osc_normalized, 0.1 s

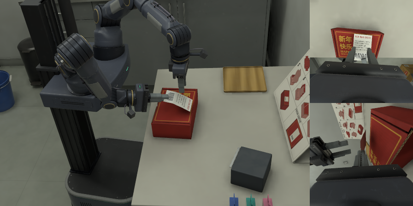R 441 -216 961, 90 39 -20, -21 -1 -98, 0. L 509 -194 1007, 0 0 -100, 7 -100 0, 35. Base. Camera 817 -1382 1885, -27 74 -61, 96 26 -10

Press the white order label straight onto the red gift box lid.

[-0.015, 0.004, -0.052, 0.000, 0.001, 0.005, 0.99, 0.001, -0.002, -0.091, 0.000, 0.000, 0.000, 0.36, 0.000, 0.000, 0.000]
